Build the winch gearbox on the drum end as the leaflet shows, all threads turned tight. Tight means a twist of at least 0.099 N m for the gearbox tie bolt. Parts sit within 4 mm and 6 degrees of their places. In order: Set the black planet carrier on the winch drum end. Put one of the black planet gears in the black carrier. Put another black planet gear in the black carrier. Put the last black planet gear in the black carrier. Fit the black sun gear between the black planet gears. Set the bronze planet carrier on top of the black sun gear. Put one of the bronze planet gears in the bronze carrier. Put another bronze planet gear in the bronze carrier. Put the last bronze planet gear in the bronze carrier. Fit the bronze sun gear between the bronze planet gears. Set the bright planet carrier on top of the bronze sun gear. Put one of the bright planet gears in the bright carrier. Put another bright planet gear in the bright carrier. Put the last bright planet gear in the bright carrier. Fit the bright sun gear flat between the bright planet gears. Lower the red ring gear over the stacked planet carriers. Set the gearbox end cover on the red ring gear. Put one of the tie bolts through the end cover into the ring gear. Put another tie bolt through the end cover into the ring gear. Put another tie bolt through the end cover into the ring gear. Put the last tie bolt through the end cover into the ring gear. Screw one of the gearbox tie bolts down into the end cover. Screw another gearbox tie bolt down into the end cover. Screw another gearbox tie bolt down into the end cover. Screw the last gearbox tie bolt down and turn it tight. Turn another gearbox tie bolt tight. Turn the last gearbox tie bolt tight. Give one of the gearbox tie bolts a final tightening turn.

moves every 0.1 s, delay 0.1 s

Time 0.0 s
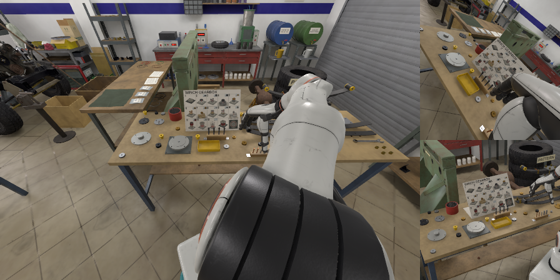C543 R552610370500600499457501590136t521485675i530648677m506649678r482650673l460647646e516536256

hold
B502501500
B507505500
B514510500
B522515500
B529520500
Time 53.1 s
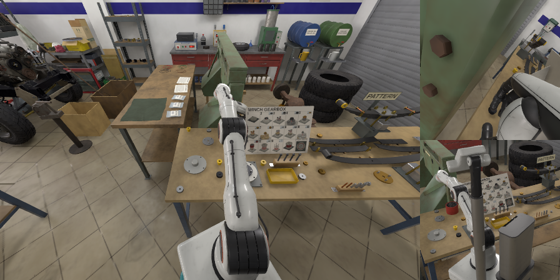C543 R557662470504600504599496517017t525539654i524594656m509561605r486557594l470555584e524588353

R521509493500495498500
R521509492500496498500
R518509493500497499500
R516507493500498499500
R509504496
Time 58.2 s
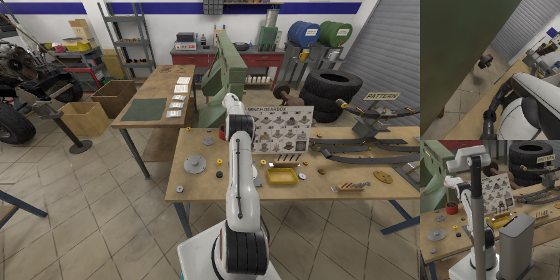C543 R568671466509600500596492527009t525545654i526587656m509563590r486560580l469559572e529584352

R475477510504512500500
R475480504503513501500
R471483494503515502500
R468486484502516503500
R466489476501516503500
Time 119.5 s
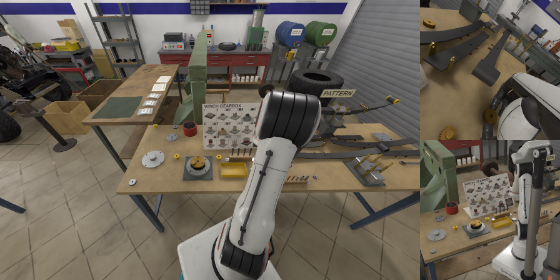C543 R600682381500600501600500500017t524538655i524592656m509562605r486557594l470555585e541543309

Ri500496501
Rt501505499i500498500
Rt501512497i501493497m500500497r500501497l500501497
Rt502519494i502487494m500500495r500500496l501500496
Rt502519493i503484493r500500496l501501496
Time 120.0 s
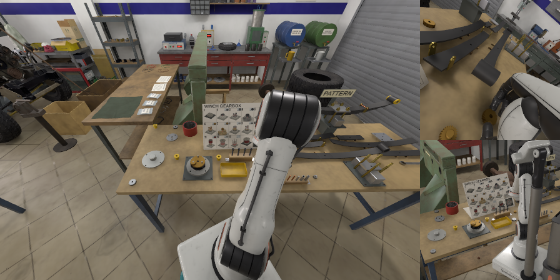C543 R600682380500600501600500500013t524540654i525589655m509562603r486557592l470556583e541543309

Ri503483493m500500495r500500496l501501496
Rm500500496r500500496
Ri503484493m500500496r500501496l500501497
Rm500500496r500501496l500501497
Rm500500496r500501496l500501497
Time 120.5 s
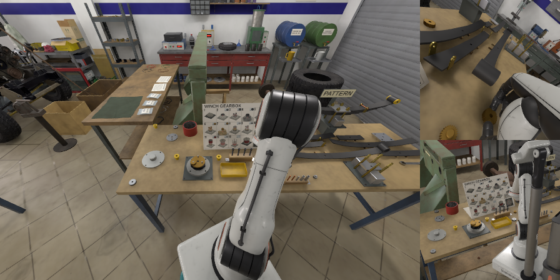C543 R600682380500600500600500500012t524542654i525589655m509562596r486557586l470557577e541543309

R499500499m500500496r499501496l500501497
R499490499m500501496r499501497l500501497
R496478499
R482471499500496500500i503483492m500502498r500502498
R466473498500492500500
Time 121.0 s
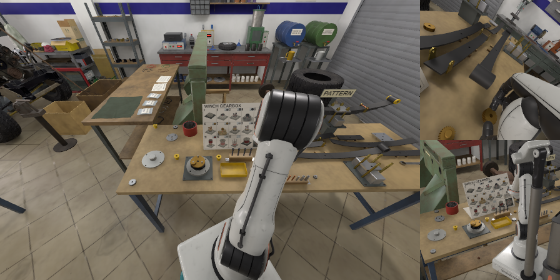C543 R598676380500600500600500500012t524542654i525589655m509563590r486558581l469559573e539541306

R455478496500490500500
R450482497499489500500r499502499
R448484497499489501500
R448485497500489502500
R447486496500488502500
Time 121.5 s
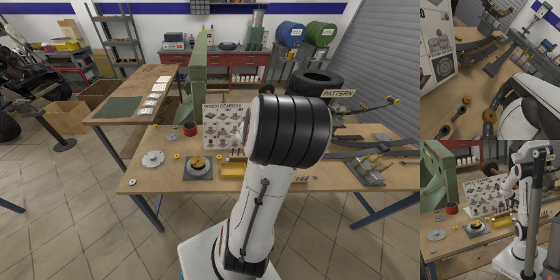C543 R574666379501600501598499519013t524542654i525589655m509564589r485561580l469559572e530536291

R447489496499488501500
R446492497499488502500
R447494497499489502500
R447495497499488502500
R446496496499488502500
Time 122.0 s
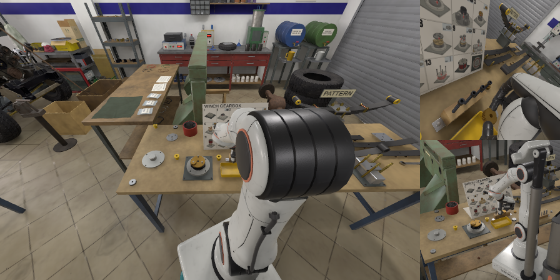C543 R545660377502600501592498540013t524542654i525589655m509564589r485561580l469559572e526534278

R447498497499488502500
R447499497499488502500
R446500497499488502500
R446500497499488502500
R447501497499488502500
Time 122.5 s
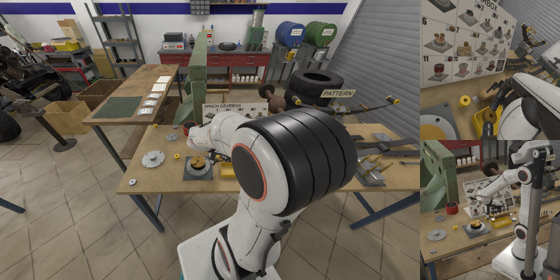C543 R516660375502600500581498559013t524542654i525589655m509564589r485561580l469559572e525534276

R449502497499489502500
R460502498499491502500
R470501499500493503500
R485500499
hold
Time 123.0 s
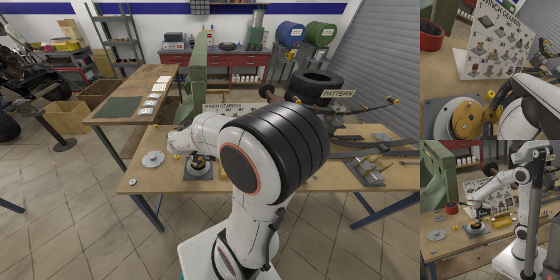C543 R495660374501600500571499571013t524542654i525589655m509564589r485561580l469559572e522534279

R500499500499499501500
hold
R501500500500500501500
hold
hold
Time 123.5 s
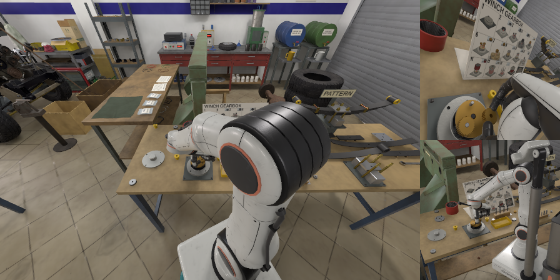C543 R494661374500600500570500572013t524542654i525589655m509564589r485561580l469559572e522534279

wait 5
R502503500
R502506501
R501507501t500516494
R500505500
hold
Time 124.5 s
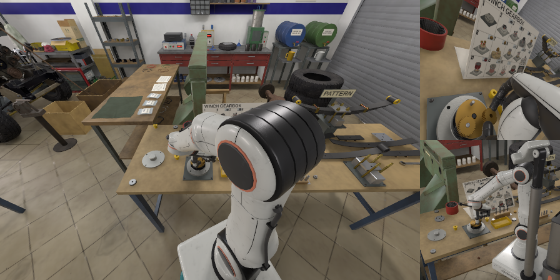C543 R494663375499600500570501572013t524542654i525589655m509564589r485561580l469559572e521534281

R501500499
hold
hold
R501505500
R501510500
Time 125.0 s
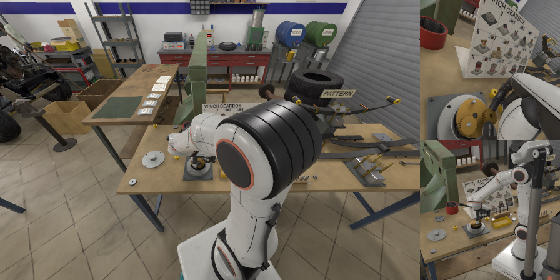C543 R494664375500600500570500572013t523542654i525589655m509564589r485561580l469559572e521534281

R501508499
hold
hold
Rt501513496i502487495
Rt501504499i501495499
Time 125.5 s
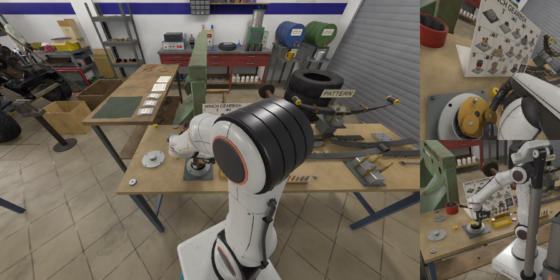C543 R494666375500600500570500572013t523542654i525589655m509564589r485561580l469559572e519534283

Rt500499500i500501500
Rt500499500
Rt500499500i500502500
Rt499498500
Ri499502500
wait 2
Rr501500500l499500500
Ri500501501
Rt500499500
hold
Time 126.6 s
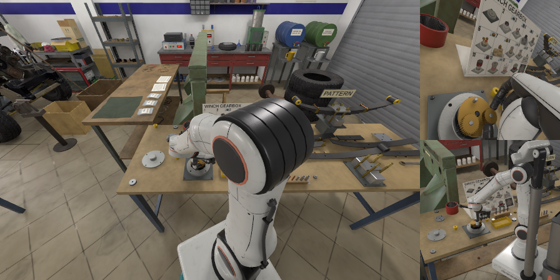C543 R494666375500600500570500572018t523539654i525591655m509564589r486561580l468559572e519534283

R501499500
R503491501i499502502r499500500l501500500
R509482504500501500500t500498500i499504501
R523479511501504500500i499504500m500498507r499499502l501500502
R537482518502506500500t501499501m500497510r500497509l502497507
R545483522502507500500m500498511r500498506l501498505
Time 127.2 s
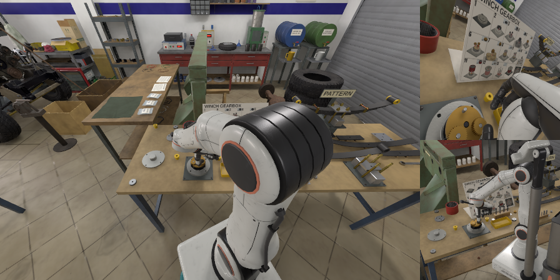C543 R501659378499600501572500569021t523537654i524596656m509562593r485560581l468559574e522534279

R546483522502507500500m500500508l501498508
R547484522502505500500m500501506r500498505
R548487521502502499500i500500501l501499505
R549490521r500498504
R550492521501498499500r500500503
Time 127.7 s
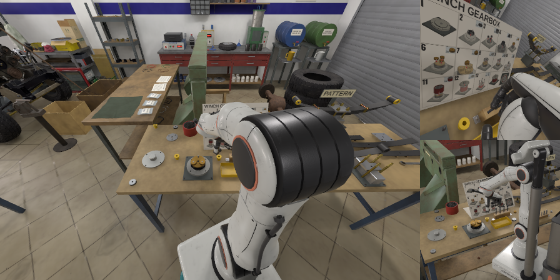C543 R526652390498600503577500563021t524536655i524597656m509562605r486556591l469555584e525534277

R550493522501496498500r500501502
R550494521500495498500
R550496521500494498500
R550497520500493499500
R550498520500492499500
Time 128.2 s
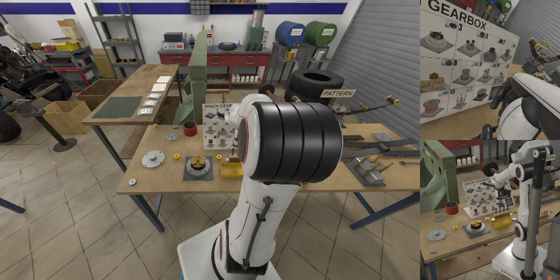C543 R553649402498600500571501570021t524536655i524597657m509562605r486557593l470555584e527534283

R550498520500491498500
R551499521499492498500
R550500521499493498500
R550501522500494498500
R550502522501495499500
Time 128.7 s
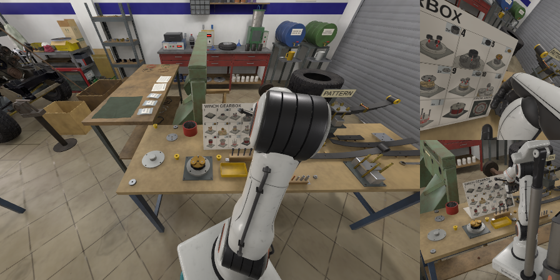C543 R579650413499600496559504580021t524536655i524597657m509562605r486557593l470555584e534537296

R550503523
R549505524500500500500
R547506525500501500500
R547508525501503500500
R546509526502506500500
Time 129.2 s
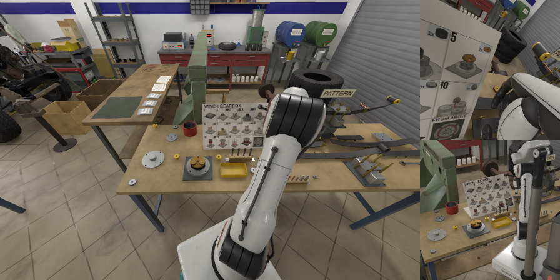C543 R603652425497600495557506582021t524536655i524597657m509562605r486557593l470555584e547546312

R545511527502509500500
R544513528503511501500
R543514529503513501500
R541516530503515500500
R538517531503515500500
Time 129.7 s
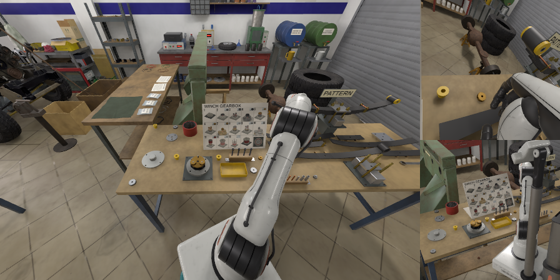C543 R629659442493600498572507569021t524536655i524597657m509562605r486557593l470555584e561564329

R530516528503513499500
R523515525502511497500
R513514523501509495500
R501514520500506493500
R493510515500503493500
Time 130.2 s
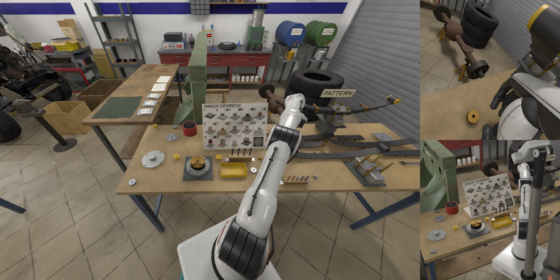C543 R642668455495600500585504553021t524536655i524597657m509562605r486557593l470555584e569591343

R494504508
R498500502500500498500
hold
hold
R499507501500501500500
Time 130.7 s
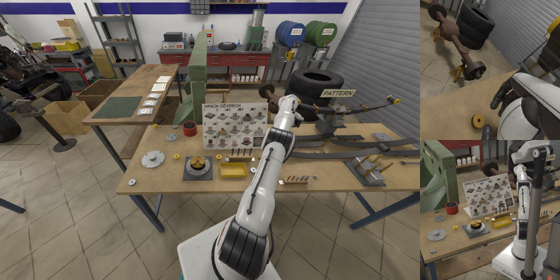C543 R641670459500600500586500552021t524536655i524597657m509562605r486557593l470555584e567596346

R499514502
R498519503500501500500
R499517502
R499516500
R500515499
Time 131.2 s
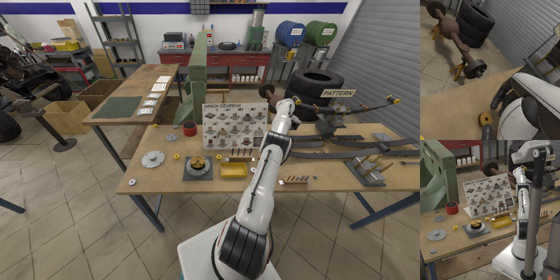C543 R641678460500600499586500551021t524536655i524597657m509562605r486557593l470555584e567602348

R500512499
R499509499
R499504498i500501500
hold
hold
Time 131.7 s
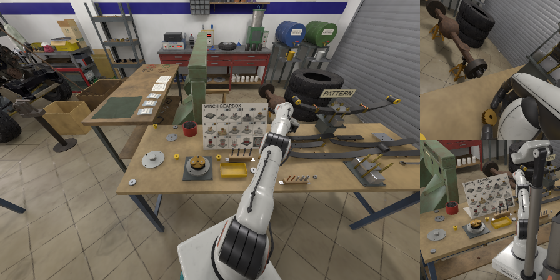C543 R641683461500600500586500551021t524537655i524596656m509562605r486557593l470555584e567604348

Rt501505500i500496501
hold
Rt500499500
Rt500497500i501496501
hold
Ri500496501
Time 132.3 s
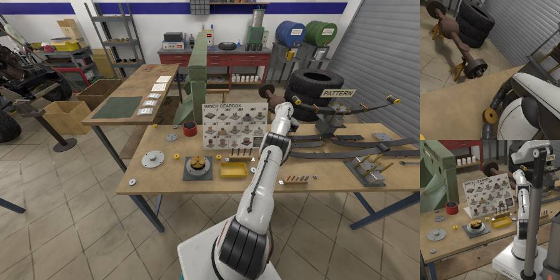C543 R641683461501600500586499551018t524538654i524592656m509562605r486557593l470555584e567603348

Rt500504499i500498499
Rt501512497i501492497m500500497r500501497l501501498
Rt502518494i503486494m500500495r500500496l501501496
Rt502518494i503484493r500500496
Rt502517494m500500495r500500496l501501496
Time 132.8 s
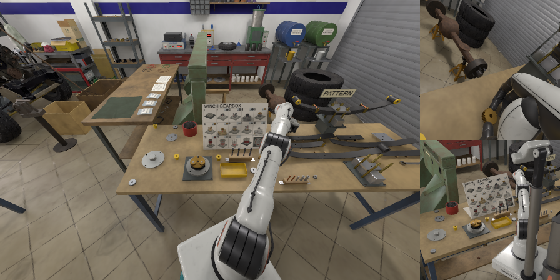C543 R641683460500600500586500551013t524541654i525589655m509562602r486557591l470556582e567603348

Ri502484493m500500496r500500496l501501497
Rm500500496r500501496l501501497
R499502498500501500500m500500496r500501496l500501497
hold
Rm500500496r499501496l500501497
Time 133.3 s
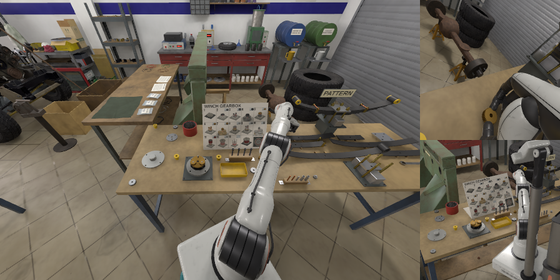C543 R641683460500600500587500550012t524542654i525589655m509562595r486558585l470558577e567603348

Rm500501496l500501497
R500497499
R500488499500500500500m500501498r500502498l500501498
R505477501503501501500t502515494i503485494
R514469503507503502500t502512496i502488496m500501499
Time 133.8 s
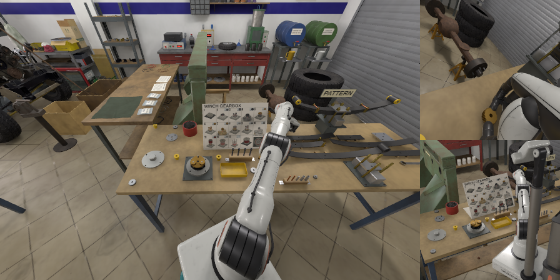C543 R641682460500600500587500550013t524542654i525589655m509563590r486559580l469559573e567603348

R514472494506504503500t502514495i503486494r500502499
R505475480501503503500t502516494i503484493
R496475470498502502500t502517493i503483492
R491476463495501502500
R488477458493501502500
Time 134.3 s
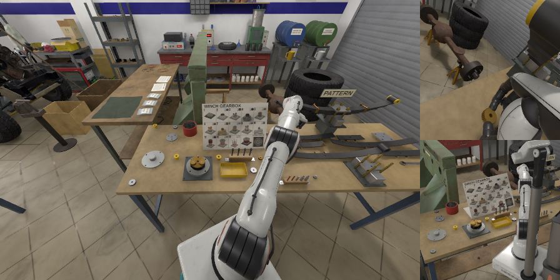C543 R645668455496600506589501545013t524542654i526589656m509564589r486562579l469560572e568590343

R480478459493500502500r499500500
R472481461493500502500
R463486466494500501500
R456490470495499500500
R452493475497498499500
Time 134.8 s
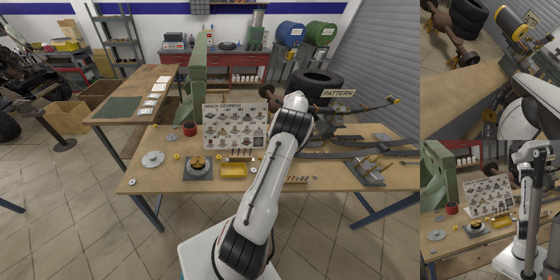C543 R632658434494600496589507544013t524542654i525589656m509564589r485561579l469560572e559564330

R450496480498498499500
R449498483498499498500
R448500485499499498500
R447501487500498498500
R447502488500498498500
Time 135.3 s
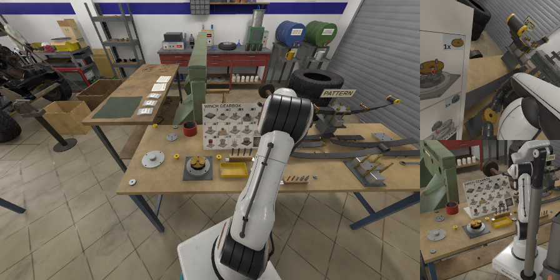C543 R606656423498600495589504546013t524542654i525589656m509564589r485561579l469560572e545549318

R447502490500498498500
R446503492500498498500
R446503492501498498500
R446504491501499498500
R446504491501499499500
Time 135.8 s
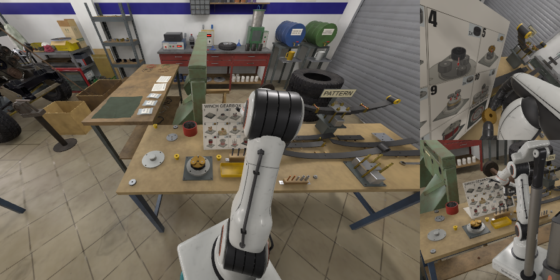C543 R581657418504600497587498549013t524542654i525589656m509564589r485561579l469560572e533542310

R447503491501499499500
R447502490501500499500
R447502489501501499500
R447502488501502499500
R449501487500503500500
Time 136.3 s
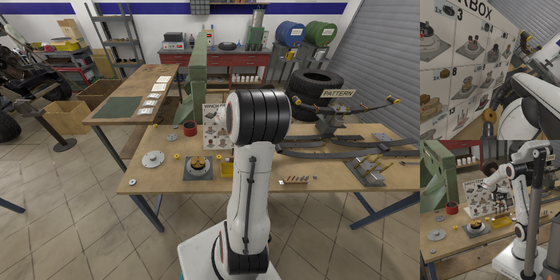C543 R550659412509600501587492549013t524542654i525589656m509564589r485561579l469560572e524540305

R450501486500504500500
R452500486500505501500
R454500485499506502500
R455498483499508502500
R456497481499510503500
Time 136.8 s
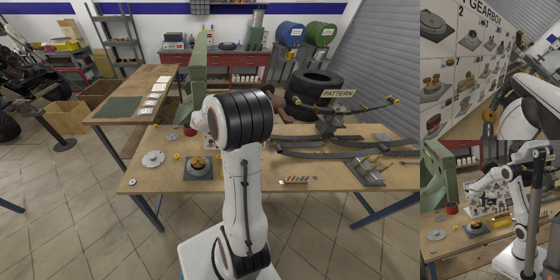C543 R526660406510599503590490542013t524542654i525589656m509564589r485561579l469560572e516540304

R457496479499512504500
R458495477499513504500
R458494476498514505500
R459494476498515505500
R461496476499515505500
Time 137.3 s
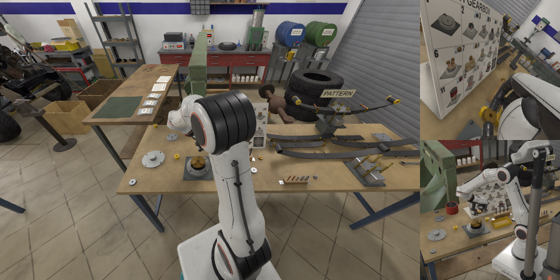C543 R501657393506600501598494519013t524542654i525589656m509564589r485561579l469560572e509541304

R470504482499511504500
R482513489499507503500
R492512495
R498505498
hold
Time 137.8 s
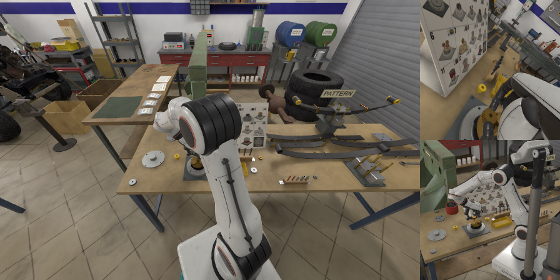C543 R487661385501600501600499502013t524542654i525589656m509564589r485561579l469560572e504543305

hold
R501502499
R501506499
R501507499
R501504500
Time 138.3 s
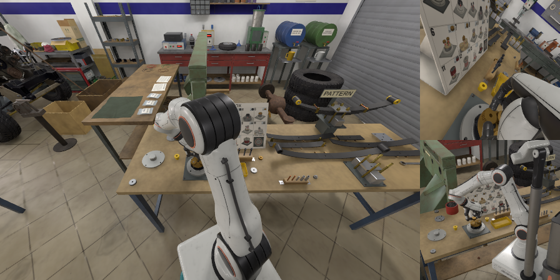C543 R487662384501600500600499502013t524542654i525589656m509564589r485561579l469560572e503544306

R501501499
R501500499
hold
hold
R501504499
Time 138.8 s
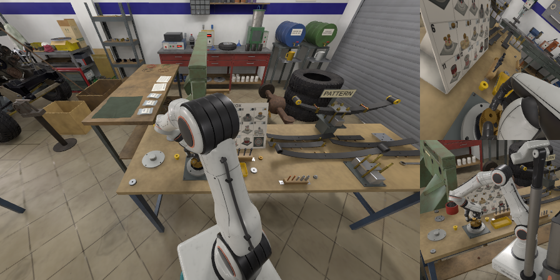C543 R487664384500600500600500502013t524542654i525589656m509564589r485561579l469560572e503544307

R501508499
R501506500
hold
R501501499
hold
Rt503513496i502488495
Rt501504499i501496499
